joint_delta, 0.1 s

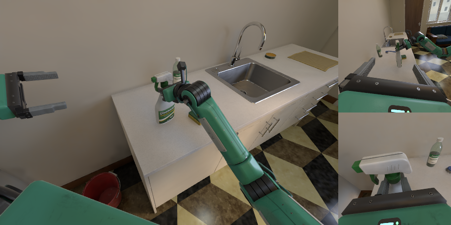R joints 46 -4 -45 98 -152 63 8, 630 202 240, 55 73 -40, 80 -60 0, 30. L joints -7 40 65 135 -71 84 -33, 365 429 367, 77 -61 -21, -64 -71 -28, 110. Torso joints 724. Camera 133 27 608, 68 20 -70, 29 -96 0

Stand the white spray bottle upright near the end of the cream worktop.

R468507476567487524517470 L500500500500500500500500
